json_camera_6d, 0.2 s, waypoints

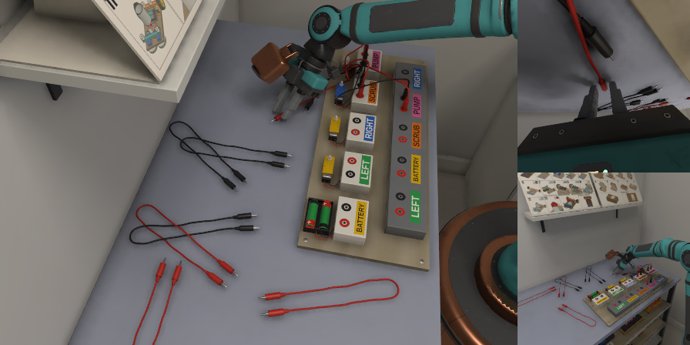R 57 -149 1185, -48 79 39, 62 62 -49, 22. Camera 852, 0 -63 -78
{"arm": {"position": [0.057, -0.149, 1.185], "rotation": [0.626, -0.006, 0.780, 0.617, 0.616, -0.490], "gripper": 0.022}}

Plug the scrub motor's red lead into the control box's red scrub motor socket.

{"arm": {"position": [0.057, -0.146, 1.190], "rotation": [0.626, -0.006, 0.780, 0.617, 0.616, -0.490], "gripper": 0.022}}
